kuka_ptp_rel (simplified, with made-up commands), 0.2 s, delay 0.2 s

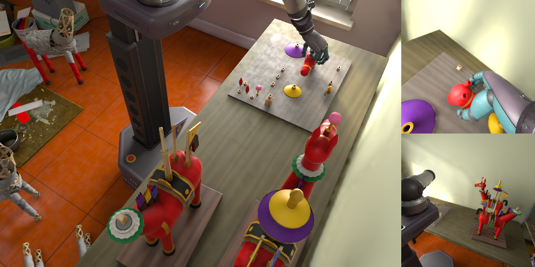R joints -36 93 40 67 -118 52 123, 435 486 747, 0 4 -100, 99 13 0, 55, tips 15 9 125, 24 78 125, 6 79 126, -10 40 66, -21 39 59. Torso joints 809. Base. Camera 734 -622 1672, -37 45 -81, 77 63 0

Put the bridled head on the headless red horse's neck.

GRIP(33.8)
SET_thumb({thumb_x 0.0, thumb_y 0.1, thumb_z -1.0})
SET_index({index_x 0.2, index_y 0.9, index_z -0.9})
SET_middle({middle_x 0.0, middle_y 0.0, middle_z -0.8})
